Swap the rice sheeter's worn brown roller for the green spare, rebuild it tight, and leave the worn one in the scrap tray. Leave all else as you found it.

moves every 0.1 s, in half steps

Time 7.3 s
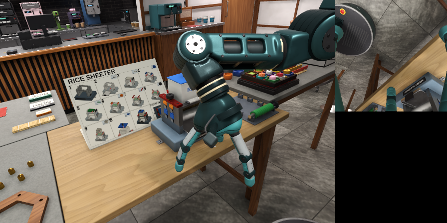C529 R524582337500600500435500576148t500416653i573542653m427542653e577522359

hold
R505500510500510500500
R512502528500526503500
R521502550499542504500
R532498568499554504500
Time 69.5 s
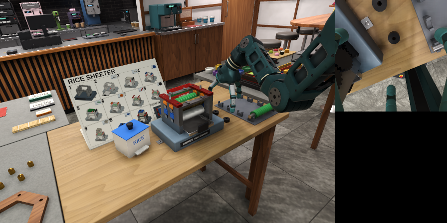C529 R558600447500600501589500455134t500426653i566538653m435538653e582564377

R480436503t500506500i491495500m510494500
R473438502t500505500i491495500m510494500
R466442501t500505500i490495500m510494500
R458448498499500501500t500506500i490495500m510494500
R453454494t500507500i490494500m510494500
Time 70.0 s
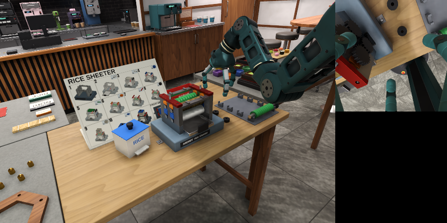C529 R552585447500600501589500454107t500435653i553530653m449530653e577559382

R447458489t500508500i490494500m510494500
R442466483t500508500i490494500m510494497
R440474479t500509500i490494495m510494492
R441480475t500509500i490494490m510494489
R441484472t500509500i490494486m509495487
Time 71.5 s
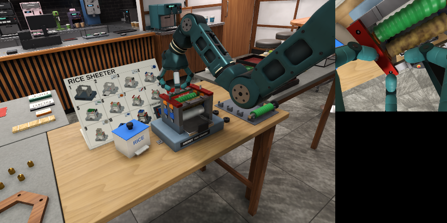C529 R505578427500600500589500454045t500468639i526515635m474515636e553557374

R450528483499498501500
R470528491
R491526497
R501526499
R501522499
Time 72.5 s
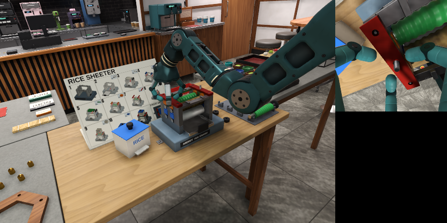C529 R497587424499600500589500454045t500469637i526515637m473515636e552559371

Rt500511500i489494500m510494500
Rt500512500i489494500m510494500
Rt500510500i501501499m510494500
Rt500509499m499501499
Rt500499497i492496495m504498496
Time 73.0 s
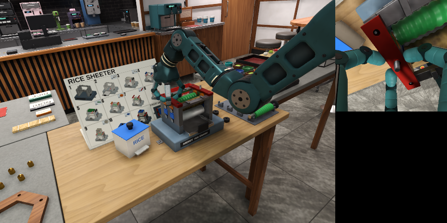C529 R497588423499600500589500454027t500482638i525514638m483510637e552559371

Rt500499496i485491493m506497494
Rt500502495i483490492m510494493
hold
R500498500
R500492500
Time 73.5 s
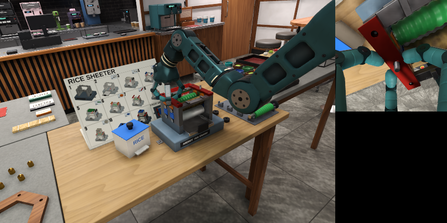C529 R497588423500600499589500454027t500481635i523513637m483510635e552559371

R501484501t500503497
R501478501
R500476500
R500476500
R498476496
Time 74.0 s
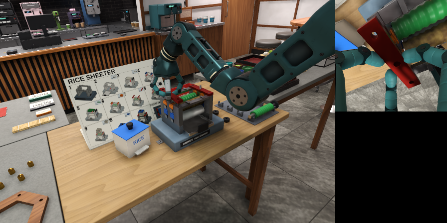C529 R497583424499600500589500454027t500481634i523513637m483510635e551557372

R482476478
R465480456500496500500
R450496436501490499500
R443516421500484500500
R441538420500480500500
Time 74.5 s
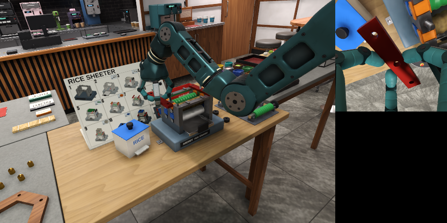C529 R486582409499600500593500462027t500481634i523513637m483510635e546558367

R444554425500478500500
R447562428500480500500
R447566428500480500500
R447564428499482501500
R446564426499484501500
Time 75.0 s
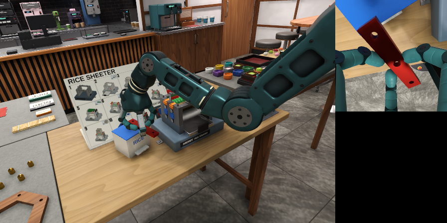C529 R471598389500600499598500479027t500481634i523513637m483510635e544561356

R444560425500486500500
R444558425500486500500
R443556424500486503500
R443556424500486503500
R446556426499486501500
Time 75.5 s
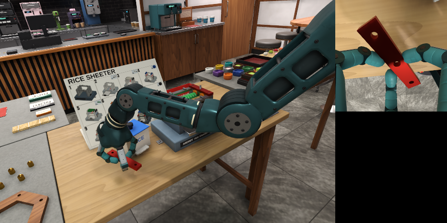C529 R456614369500600500600500493027t500481634i523513637m483510635e538559348

R447558431500486500500
R460558449500484500500
R474554467500484503500
R488544486500490503500
R496530496
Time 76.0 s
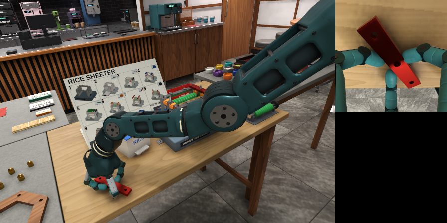C529 R449628358501600500600499504027t500481634i523513637m483510635e528552345

R499514501
hold
hold
Rm509495495
Rt500499499i489494494m504498497
Rt500492501i498499497m496503500
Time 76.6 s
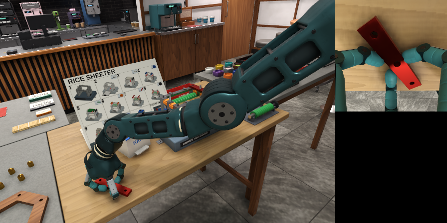C529 R449629358500600500600500504027t500481634i523513637m484509635e527551345

Rt500488503i504502500m490506502
Rt500489503i505503500m489507502
R500500500t500492502i506503501m490506502
R500498500t500495501i503502500m496502500
R500482500
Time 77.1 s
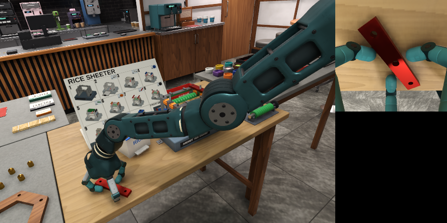C529 R449629359500600500600500504049t500466637i528516636m472516636e527552345

R501462501t500499500
R512446511500502500500t500502499
R526436525500506500500i499500500
R544434544500514500500
R555438558499518499500
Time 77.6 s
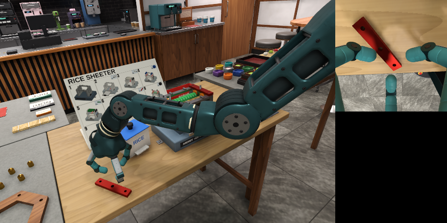C529 R454615364499600500600501499048t500468636i528516636m472516636e535558346

R561442566499520499500
R564444569499522499500
R564446572500520500500
R564446572501520499500
R563448573500518497500
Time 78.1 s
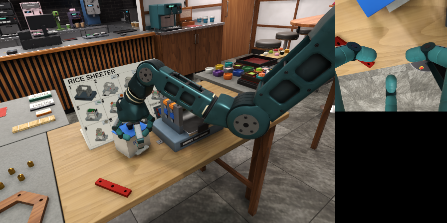C529 R472599384499600500598501479048t500468636i527516636m472516636e545563351

R563450573500516497500
R563450576500516500500
R563452576500514500500
R564454575501512499500
R567458575501510499500
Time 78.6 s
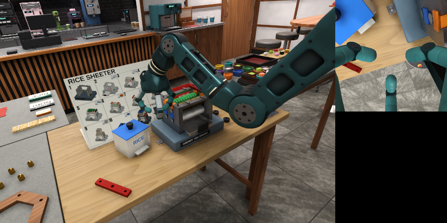C529 R489586404499600500594501466048t500468636i527516636m472516636e550563361

R569462576499510499500
R570466577499508499500
R573472577501508499500
R574478576501506499500
R577486576500506500500
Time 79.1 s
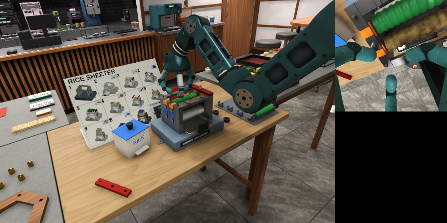C529 R507579423500600500592500460048t500468636i527516636m472516636e556559373

R577490576500506500500
R577500573500506500500
R576508572501506499500
R561520558501506499500
R544528541
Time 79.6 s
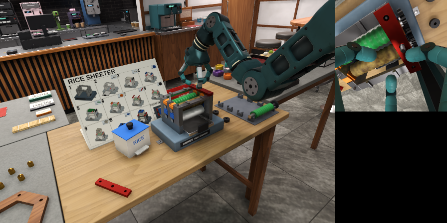C529 R527581442500600499589500455048t500468636i527516636m472516636e565557382

R522530521500502500500
R507530504
R499526499
R499524499
R500514500
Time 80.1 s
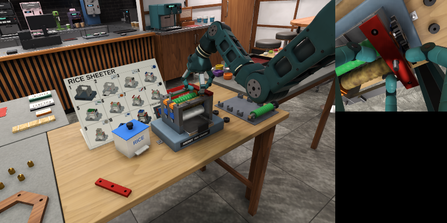C529 R529588444500600499589500455048t500468636i527516636m472516636e567558381

hold
hold
hold
R497500500t500505500i495497500m505497500
R497498500501500499500t500510500i491495500m510494500
Rt500510500i490494500m510494500
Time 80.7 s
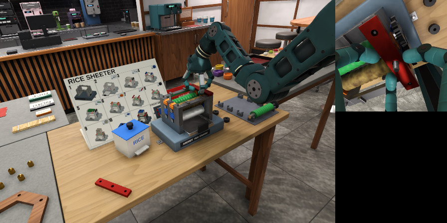C529 R529588444500600500589500454038t500473636i524514636m476514636e567558381

Rt500511500i495497500m510494500
R499500499t500509500i502501499m499500500
Rt500498499i497498498m501499499
Rt500497497i490494495m505497496
Rt500500496i486492493m510495494
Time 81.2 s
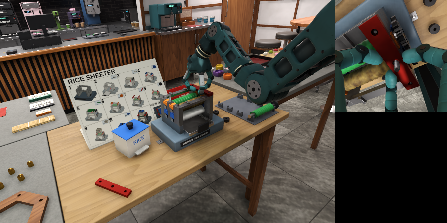C529 R529588444500600500589500455030t500477636i522513637m481511636e567558381

Rt500506496i486492492m512493493
R500498500i486492492
R500492500t500505497m510494493
R500484500
R500478500
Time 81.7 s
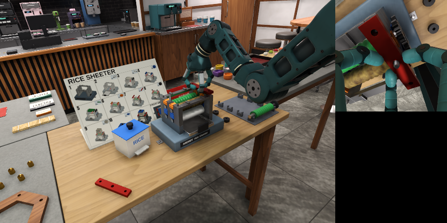C529 R529586444500600500589500454028t500479635i523513637m483510636e567558381

R500478500
R500476500
R497472497
R487466485500494500500
R472464468499488499500
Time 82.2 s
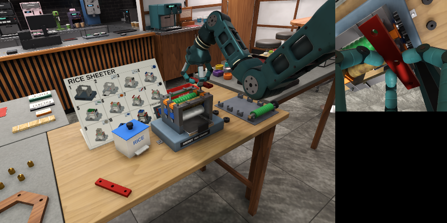C529 R527578442500600500590500457028t500479635i523513637m483510636e565556383

R450470448500482500500
R433484431500480500500
R420500422499478499500
R419510420499478499500
R420520424500480500500
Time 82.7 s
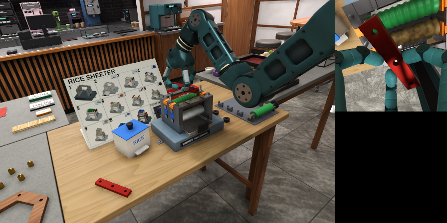C529 R510576425501600500596499473028t500479635i523513637m483510636e556557376

R420526424499480501500
R420530427499482501500
R422536429499482501500
R424540428500482500500
R424544428500484500500
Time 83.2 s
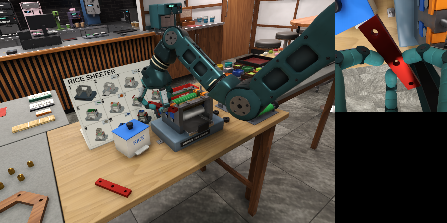C529 R487586404501600500600499492028t500479635i523513637m483510636e549560365

R426550430501486501500
R429554433500488503500
R432558433499490501500
R435562435499490501500
R436568437501492501500
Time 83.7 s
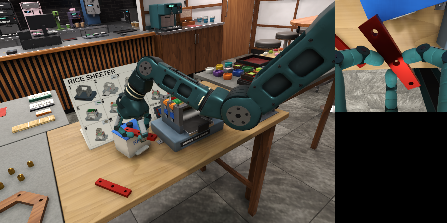C529 R469602385501600500600499502028t500479635i523513637m483510636e543560356

R440574441501494501500
R449580446
R456584453499498501500
R469578468
R484568482
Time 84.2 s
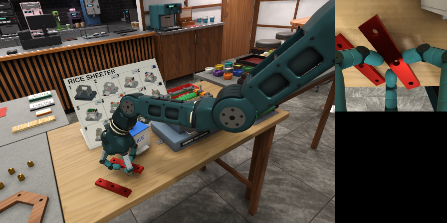C529 R458622373502600500600498505028t500479635i523513637m483510636e536557351

R493550496500500503500
R500534500
R500514503
R500504500
hold
R500500500
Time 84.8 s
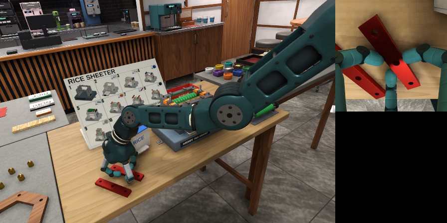C529 R457629373500600500600500505028t500479635i523513637m483510636e534556351

hold
Rt500500499i490494495m505497496
Rt500494501i498499498m496502499
Rt500489503i504502500m490506501
Rt500489503i505503500m489506501
Rt500492501i506503500m490506501
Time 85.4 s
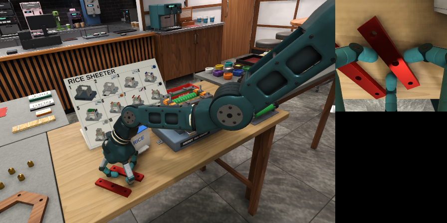C529 R457629373500600500600500505044t500469637i526515637m474515637e535556351

Ri503502500m496502500
hold
Rm501499500
hold
Rt500501500i499500500
hold
R500490500e501492499
R500474500t500501500e501476499
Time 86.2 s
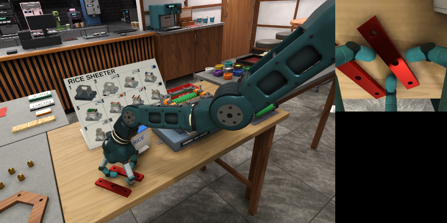C529 R457629373500600500600500505048t500467636i528516636m472516637e535556351

R500458500e501464499
R500448500t500501500e503460500
R501452499e501460499
R500458500e501460499
R500464500e500460500
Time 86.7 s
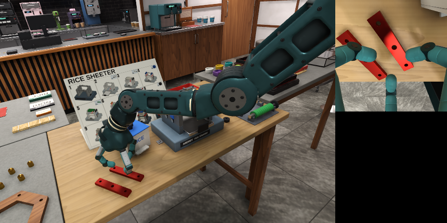C529 R457617373500600500600500505047t500468636i527516636m472516637e535546351

R500470500e499458501
R500484500e497468500
Re499486501
hold
hold
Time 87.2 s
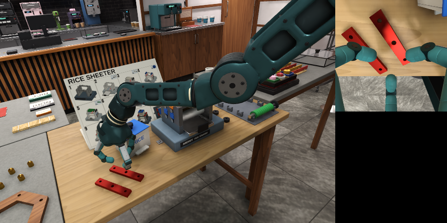C529 R457613373500600500600500505047t500468636i527516636m472516637e534539351

hold
R515484517501504499500t500501500i498499500m502499500
R531466535503510497500i498499499m502499499
R545452551504516496500t500504498i494497497m506497497
R555442561504520496500t500499500i499499500m501499500
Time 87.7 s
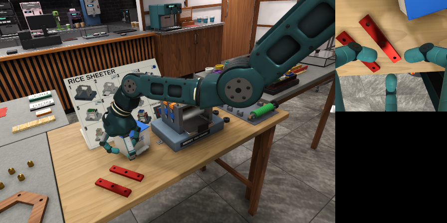C529 R463606379502600502600498498042t500470636i525514635m475515635e539543352

R560436565503526497500t500504499i495497499m505497499
R560436562503530497500t500500501i502501502m498501502
R560438562504534496500
R561440563506534494500m497502501
R567448566506534494500
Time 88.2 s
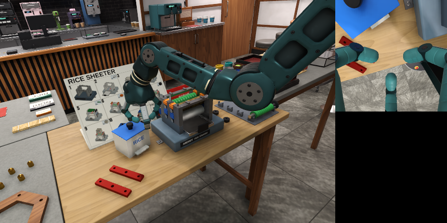C529 R479590396505600504596496471041t500471636i525514636m475514637e547547355

R571460570504530496500
R571476573504522496500
R568490573506512494500
R558502566504506493500
R544510553503502494500
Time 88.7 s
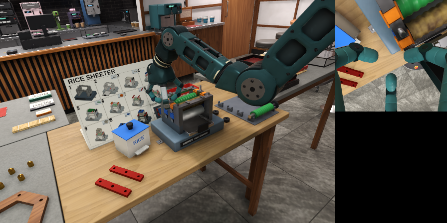C529 R497584415510599506589494454042t500471636i525515636m474515636e553547362

R523518528503500497500
R509524508
R500526497
R499522499
R499514499
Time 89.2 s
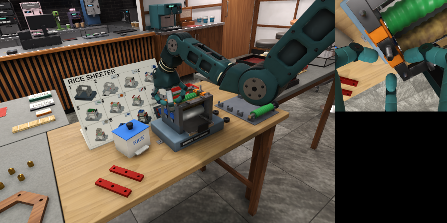C529 R500590419511599508589493454042t500471636i525515637m474515636e555548362

hold
R500500500
hold
Rt500504500i498499500m502499500
Rt500506500i496497500m504498500
Rm504498500
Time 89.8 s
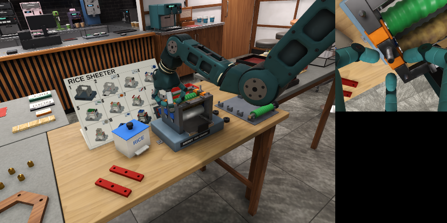C529 R500590419511599508589494454038t500474637i524514637m476514636e555548362

Rt500504500i496497500m504498500
Ri500500499m504498500
Rt500502500m504498500
Rt500503500i501501500m504498500
Rt500503500m504498500
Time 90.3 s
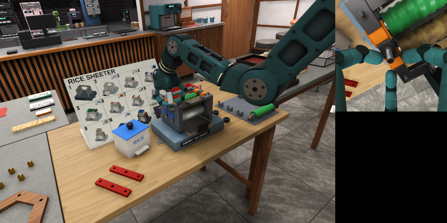C529 R500590419511599508589494454030t500479637i523513636m481511636e555548362

Rt500503500m504498500
Rt500501500m504497500
Rt500500499i497498499m502499499
R500502500t500503497i493496496m505497496
Rt500504497i491495495m506496495
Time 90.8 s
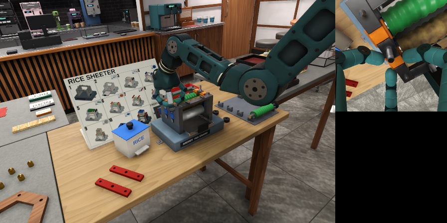C529 R500590419511599508589494454027t500480636i523513636m484509636e555548362

Rt500505497m507496495
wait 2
Rt500506496i491494495
Ri490494495m509495494
Ri489493494m509495493
Rt500507496i490493494
hold
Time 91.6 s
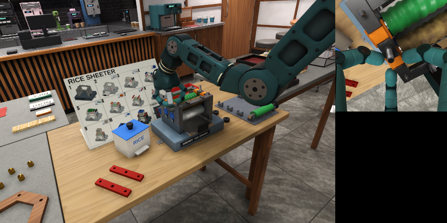C529 R500590419511599508589494454026t500480636i523513636m484509636e555548362

hold
R500496500
R500490500
R499484501
R499482501
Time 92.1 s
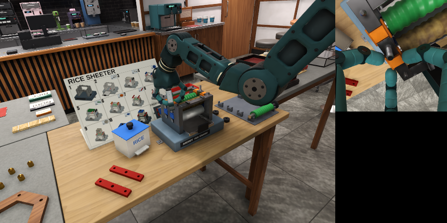C529 R500589419511599508589494454026t500480636i523513636m484509636e555548362

R500474500
R498464496
R494464478500496500500
R486474457500490500500
R480492440500482500500
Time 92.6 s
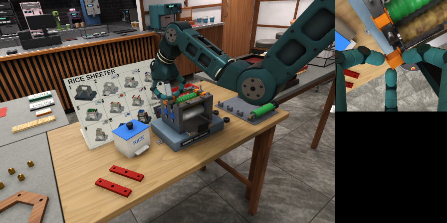C529 R499581414511599508590494457026t500480636i523513636m484509636e554548361

R474512431500478500500
R471540431500474500500
R469562437499470499500i490493494
R472578446499472499500i490493494
R473584453497474500500i490493494
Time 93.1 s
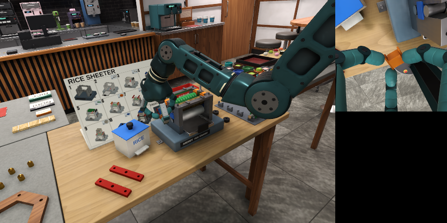C529 R491593397509599511598493480026t500480636i523513636m484509636e556552352

R475588454499474501500i490493494
R479588452500476500500i490493494
R482586452500478500500i490492494
R485582452500480500500i490492494
R491572463500486503500i490492494
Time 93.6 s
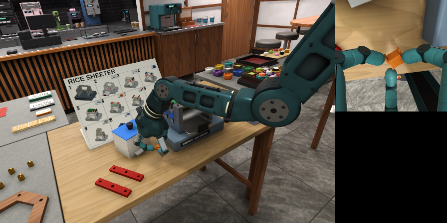C529 R486614386508599512600492500026t500480636i523513636m484509636e557553347

R495558476500492503500i490492494
R497542489i490492494
R498530496i490492494
R500516500i490492494
Ri490492494
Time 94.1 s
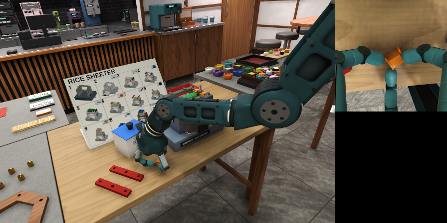C529 R485627381507599512600493505026t500480636i523513636m484509636e556553346

Ri490492494
Ri490492494
Rt500505497i493494496m507496496
Rt500502499i497498499m502498499
Rt500499500i501500500m499500500
Rt500498500i501501500m499501500
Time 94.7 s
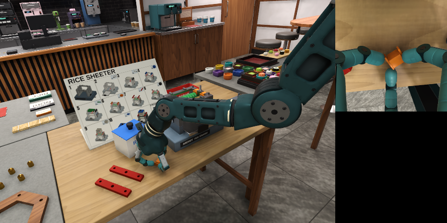C529 R485626382506599512600493505027t500480636i523513637m484509636e556553346

Rt500497500i502501500m498501500
Rt500497500i503502500m497502500
Rt500493500i505503501m492504500
Rt500493500m492505500
Ri502501500
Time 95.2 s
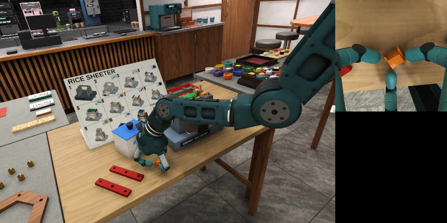C529 R485626382506599512600493505040t500473636i528516637m478513636e556553346

Ri499499499
R500498500i498499499
R500482500
R500460500
R500440503500496500500
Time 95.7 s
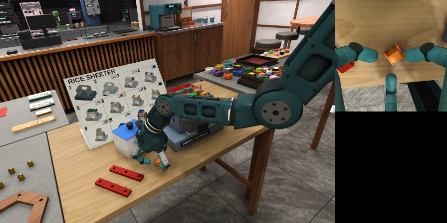C529 R485622382506599512600493505043t500470636i527515636m474515636e557554346

R502424507499490501500
R505410515494488503500
R511404524493488502500
R518406539494488503500
R528416552493488504500
